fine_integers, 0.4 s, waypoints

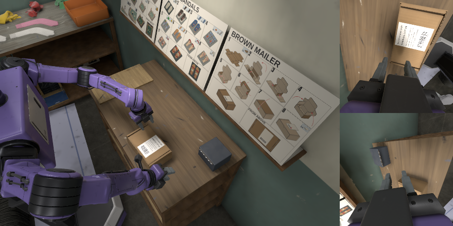R 520 -317 977, 69 17 -71, -69 -16 -71, 30. L 524 -39 984, 18 3 -98, -96 -24 -18, 48. Base. Camera 375 -688 1884, 24 57 -78, 92 -40 -1
51991,-31664,97689,-19193,15187,-6221,3031,52373,-3915,98415,-23622,18511,-1795,4774,0,0,0

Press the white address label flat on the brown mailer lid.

51964,-31646,97711,-19191,15194,-6229,3031,46402,4777,102420,-23594,18519,-1568,5974,5,0,-1
